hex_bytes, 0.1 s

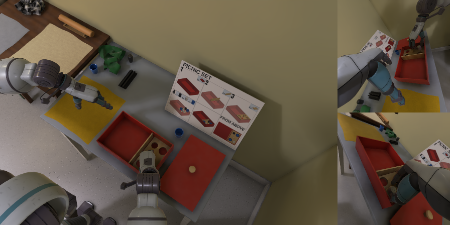R -79 1228 331, 3 100 4, -2 -4 100, 32, tips 20 32 153, 30 84 154, 5 83 155. L -315 1065 557, 9 100 -1, -99 9 6, 85, tips 22 14 152, 22 -129 153, 8 -54 93. Base. Camera 1287, 1 90 45, 100 -1 0

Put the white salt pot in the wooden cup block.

7FF8067E8800800800B708008008008008008008008008007617DF82D7F28018006E78067D27FC8058317FC800800800800800800
